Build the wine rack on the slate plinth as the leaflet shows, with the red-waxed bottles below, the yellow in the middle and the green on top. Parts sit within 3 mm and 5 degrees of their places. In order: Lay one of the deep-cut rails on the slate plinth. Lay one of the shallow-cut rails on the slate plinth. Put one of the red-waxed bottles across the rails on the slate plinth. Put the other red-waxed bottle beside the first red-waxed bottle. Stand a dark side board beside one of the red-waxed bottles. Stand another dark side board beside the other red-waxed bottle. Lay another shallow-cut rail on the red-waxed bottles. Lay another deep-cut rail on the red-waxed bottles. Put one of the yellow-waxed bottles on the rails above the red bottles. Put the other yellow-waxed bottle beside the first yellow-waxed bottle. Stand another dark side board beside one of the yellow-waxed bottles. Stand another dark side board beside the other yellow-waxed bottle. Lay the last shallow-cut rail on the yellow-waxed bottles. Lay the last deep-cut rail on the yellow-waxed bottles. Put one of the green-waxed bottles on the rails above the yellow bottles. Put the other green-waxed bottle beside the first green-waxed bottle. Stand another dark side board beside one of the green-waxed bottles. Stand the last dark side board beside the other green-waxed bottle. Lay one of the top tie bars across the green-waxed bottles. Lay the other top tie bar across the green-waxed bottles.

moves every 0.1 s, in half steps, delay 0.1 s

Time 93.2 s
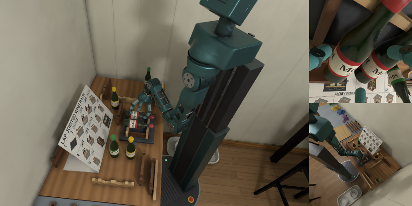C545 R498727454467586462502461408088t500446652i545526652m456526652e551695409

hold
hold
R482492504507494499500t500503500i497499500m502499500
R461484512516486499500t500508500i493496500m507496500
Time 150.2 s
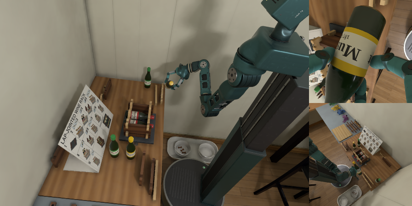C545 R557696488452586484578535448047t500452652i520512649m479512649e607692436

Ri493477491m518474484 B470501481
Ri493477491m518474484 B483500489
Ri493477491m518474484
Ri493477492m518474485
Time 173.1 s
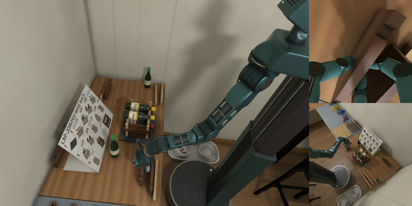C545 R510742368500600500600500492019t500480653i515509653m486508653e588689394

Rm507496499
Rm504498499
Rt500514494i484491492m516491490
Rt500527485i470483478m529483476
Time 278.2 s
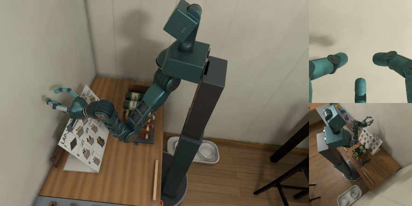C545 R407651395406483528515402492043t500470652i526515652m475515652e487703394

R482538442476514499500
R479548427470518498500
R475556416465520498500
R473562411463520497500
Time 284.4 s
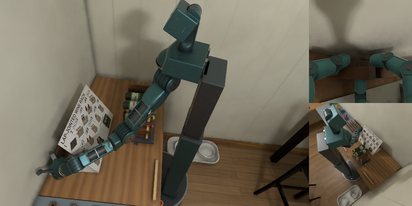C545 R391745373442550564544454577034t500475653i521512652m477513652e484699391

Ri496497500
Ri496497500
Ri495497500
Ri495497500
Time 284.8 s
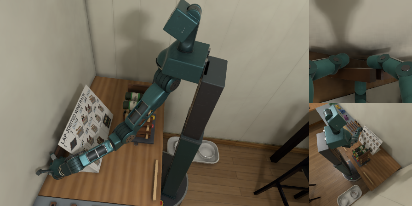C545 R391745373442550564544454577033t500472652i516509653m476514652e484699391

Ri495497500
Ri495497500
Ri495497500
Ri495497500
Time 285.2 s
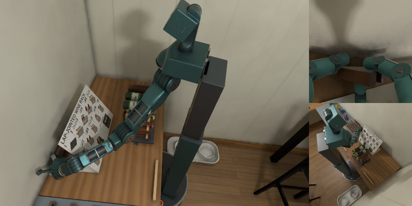C545 R391745373442550564544454577029t500472652i511506653m476514652e484699391

Ri495497499
Ri494497499
Rt500507498i491495495m509495497
Rt500520492i477487482m525486487
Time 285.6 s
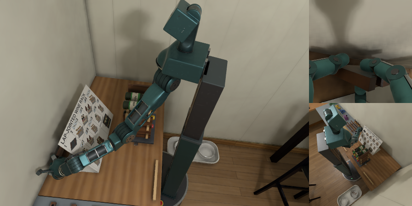C545 R391745373442550564544454577021t500475652i505503652m477513652e484699391

Rt500531483i467481466m538478473
Rt500527484i467481464m539478470
Rt500518488i469482466
R496500498501496503500t500514491
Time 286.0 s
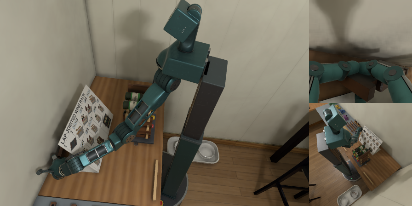C545 R392746374444551565545454576008t500490645i501501649m478513651e484699391

hold
hold
R496496494
R502490487
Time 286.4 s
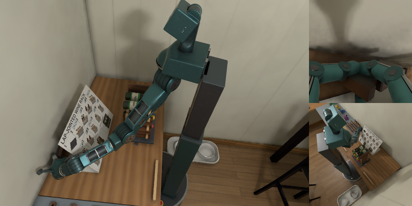C545 R392745374443551565546454576008t500490645i501501649m478513651e484699391

R506484479
R513478475
R518474469i470483468
R520474465
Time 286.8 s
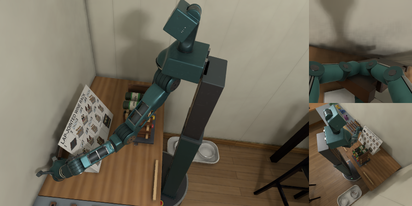C545 R395742369442551564545454577007t500491645i501501649m479512651e486699389

R520472465
R522474464
R522474464
R522476464
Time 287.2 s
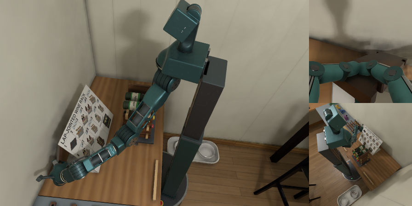C545 R400736360442550564544454577006t500491645i501500648m479512651e488698385

R521476463
R522480462
R522482462
R522484462
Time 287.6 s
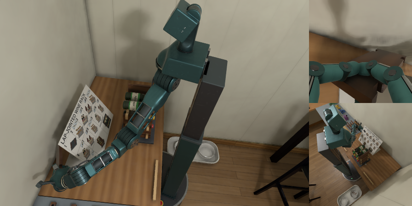C545 R405732352441550564544454577006t500491645i501500648m479512651e489695380

R521484463
R519486467
R513492479
hold
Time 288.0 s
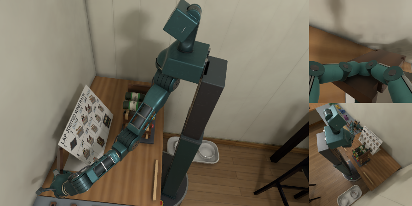C545 R408730347441550564544454577006t500491645i501500648m479512651e490692376

hold
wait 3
R502500501
hold
hold
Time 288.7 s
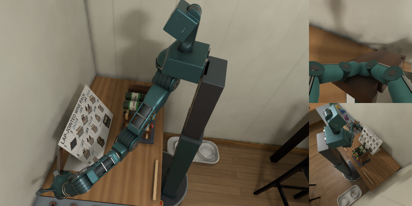C545 R408730347441550564544454577006t500491645i501500648m479512651e490692376

R500500500
hold
R501498498
R507490490
R515480479
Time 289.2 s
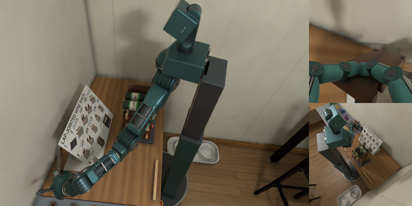C545 R409729345441550564544454577006t500491645i501500648m479512651e490692376

R530470463503496499500
R548466453506488496500
R575474448510472489500
R600488452514460485500
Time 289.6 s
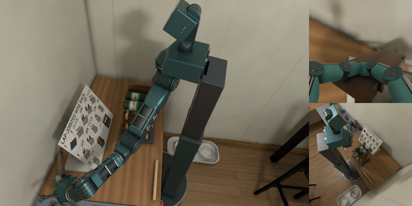C545 R418723337437550559535450579006t500491645i501500648m479512651e495692372

R618498465518452482500
R626506481518452482500
R629512498517460484500
R630516509514468485500
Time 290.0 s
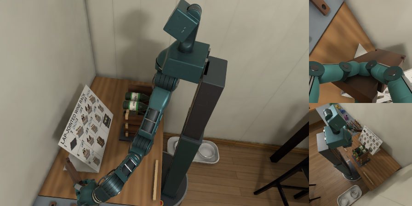C545 R443724331426552542501438579006t500491645i501500648m479512651e510704379

R627518523512476486500
R625522536511482487500
R619526548511488487500
R613532557511492487500
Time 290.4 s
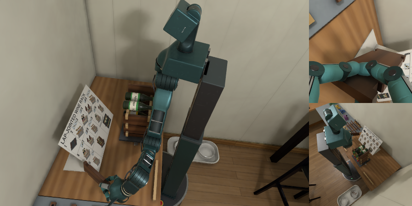C545 R470729338425557535483433573006t500491645i501500648m479512651e522713389

R600540559511496487500
R587546555510498489500
R563546540
R538542526504500497500
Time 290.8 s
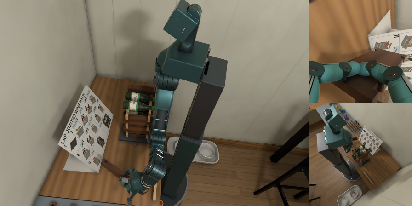C545 R489739349428560535476431568006t500491645i501500648m479512651e528718400

R518526513
hold
hold
hold
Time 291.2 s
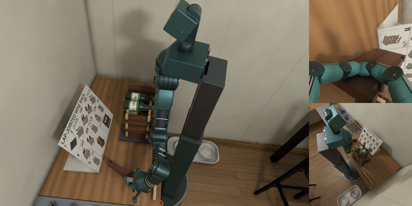C545 R490741350428560536476430568006t500491645i501500648m479512651e529719402

R500502500
R500506500500502500500
R500510500
R498512499500502500500
R498512499
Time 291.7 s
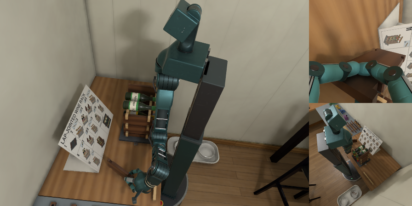C545 R490743350429560537476430568006t500491645i501500648m479512651e529719402

R498512499
R500512500
R502512501
R502512501
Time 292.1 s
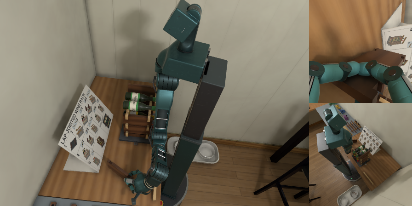C545 R490745350429560537476431568006t500491645i501500648m479512651e529720403

R500512500
R500508500
hold
hold
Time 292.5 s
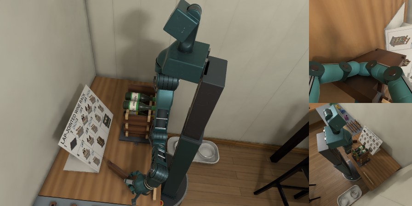C545 R490747350429560537477431568006t500491645i501500648m479512651e529720404

R500504500i471483470m537479472
Rt500505497i482489482m529484481
Rt500490504i506503498m510494495
Rt500479508i524514504m495503501
Rt500479507i528516505m493504501
Ri528516505m491505502
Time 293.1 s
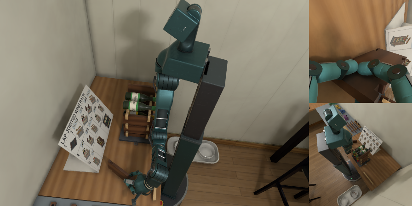C545 R490747350429560537476430568032t500473651i517510651m478513651e529720404

Ri513508502m494503501
R500496500i503502500
R500482500i497499500
R500464500
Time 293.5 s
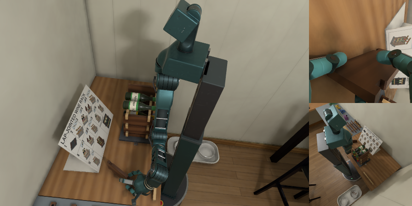C545 R490747350429560537476430568049t500468652i530517652m472516652e529720403

R500440500
R495424497498502499500m501500500
R463422488484510492500
R428430478469520482500
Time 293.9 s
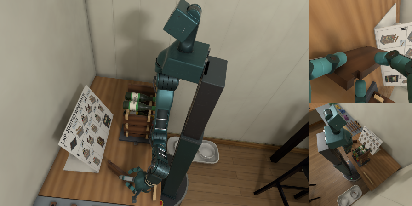C545 R487732349431563535476434572048t500468652i528516652m472516652e527718398

R403448476462524472500
R394466478462524465500
R397478486462522463500
R407484494463518466500
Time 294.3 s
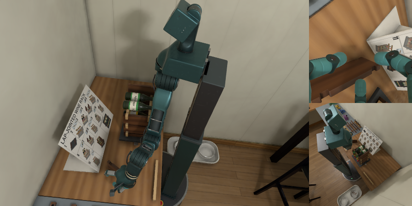C545 R467724344454585525478462590047t500468652i528516652m472516652e511712390

R428488497471514474500
R447490498478510482500
R473494500488506492500
R491498500
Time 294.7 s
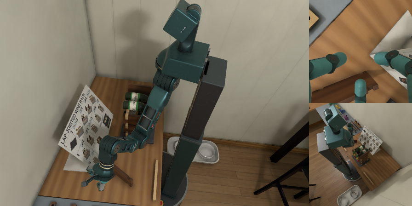C545 R455723343469594513482481596047t500468652i528516652m473516652e501709391

R501500498500500500500
hold
hold
hold
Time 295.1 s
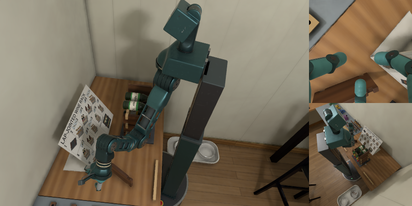C545 R456723343469594513482481596047t500468652i528516652m473516652e501709391

B495500496
B486500490
B476500483
B468501478
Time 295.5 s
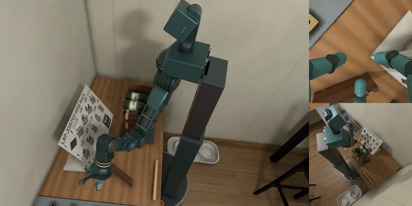C545 R457723344470594514483481597047t500468652i528516652m473516652e505709390

R504498500 B460501471
B452501467
B445502462
R503500499 B439502457
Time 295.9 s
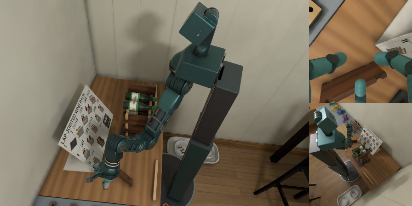C545 R469723346471594517493481598047t500468652i528516652m473516652e520709388

B435503454
B431503453
B429503451
B428503451
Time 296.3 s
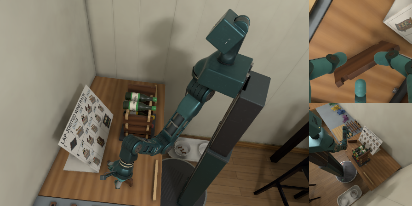C545 R484723347473594520505481598047t500468652i528516652m473516652e542709381

B428504449
B429503451
B432503455
B436503457
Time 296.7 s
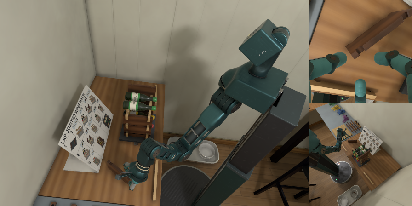C545 R501723345476594524519481596047t500468652i528516652m473516652e563709371

B442503459
B448502465
B455502470
B462501474
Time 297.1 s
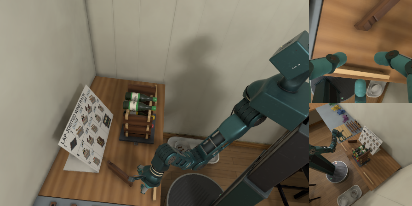C545 R515723342479594526530480593047t500468652i528516652m473516652e579709361

B470501480
B479501487
R497500501 B489501493
hold
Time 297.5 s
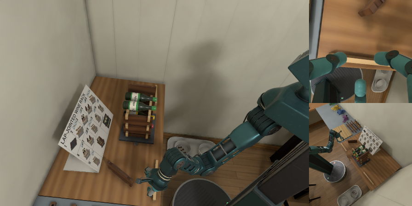C545 R521723339481594528536480591047t500468652i528516652m473516652e585709356

hold
hold
hold
hold
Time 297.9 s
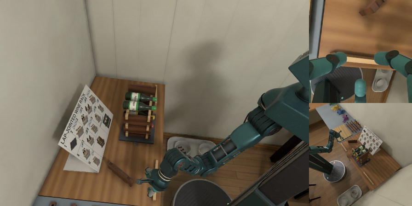C545 R521723340481594527535481591047t500468652i528516652m473516652e585709357

hold
hold
hold
R479498512496504498500
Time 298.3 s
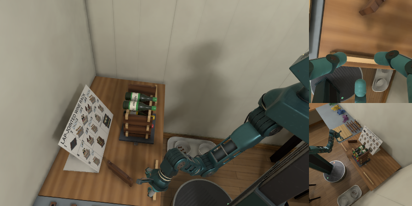C545 R521723340481594528536480591047t500468652i528516652m473516652e585709357

R458496521492508494500
R434496534487510491500
R415496545482512491500
R404496553480516490500
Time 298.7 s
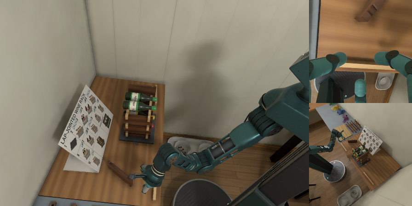C545 R511722345487597522540485590047t500468652i528516652m473516652e575702361

R403496554479516489500
R410500551480516490500
R417504545481514493500
R432510537485512495500
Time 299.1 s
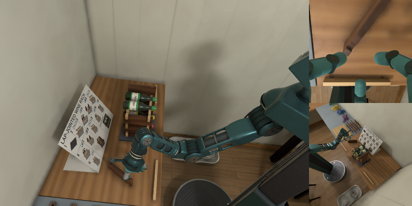C545 R492722355497600509550494587047t500468652i528516652m473516652e561689370

R446516531487510498500
R462524521491508500500
R478528513494504499500
R489518504
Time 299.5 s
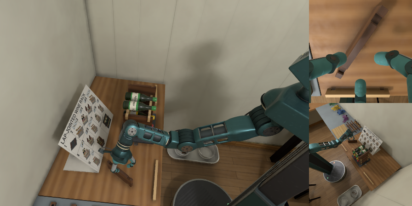C545 R481726361500600501555499583047t500468652i528516652m473516652e555681374

R497506501
hold
hold
R499520497499504502500t500502500i498499500m502499500
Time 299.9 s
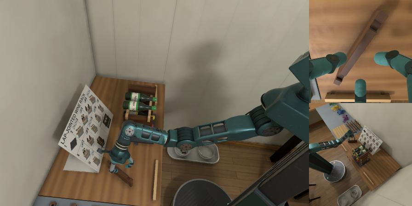C545 R481728361500600500555500583047t500468652i528516652m473516652e555680374

R499542493499508502500t500504500i496497500m504498500
R501556494
R500556496502504501500t500504500i496497500m504498500
R501546498t500504500i496497500m504498500
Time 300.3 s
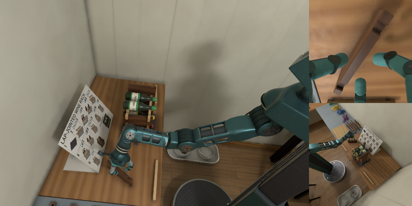C545 R480736360500600500558500581040t500472652i524514652m476514652e557683374

R500530500t500504500i496497500m504498500
R500514500t500504500i496497500m504498500
Rt500504500i496497500m504498500
R500500500t500504500i496497500m504498500
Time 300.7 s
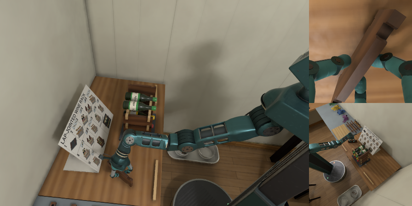C545 R480742360500600500559500581030t500476652i520511653m480512652e557684373

Rt500504500i495497500m504498500
Rt500504500i495497500m504498500
Rt500504501i495497500m504498500
Rt500499500i499500500m504497500
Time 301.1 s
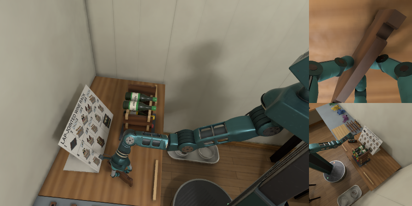C545 R480742360500600500559500581021t500480652i515509653m484509653e557684373

Rm505497500
Rm505497499
Rm505497499
Rm505497500
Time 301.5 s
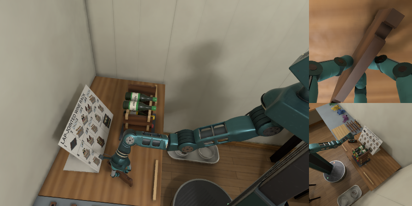C545 R480742360500600500559500581019t500478653i515508653m488507653e557684373

Rm505497500
Rm505497500
Rt500501500m507496499
Rt500513495i484491491m517490489
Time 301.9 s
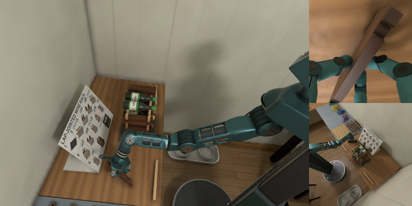C545 R480742360500600500559500581017t500478653i515508653m491505654e557684373

Rt500526486i470483477m530483473
Rt500535478i463478465m538478459
Ri470483471m535480462
R500498500t500535478i470483472m535480463
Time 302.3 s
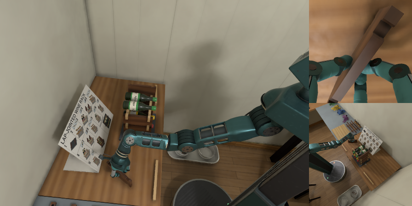C545 R480742360500600500559500581006t500479652i506503648m495503651e557684373

R498498499
hold
hold
hold
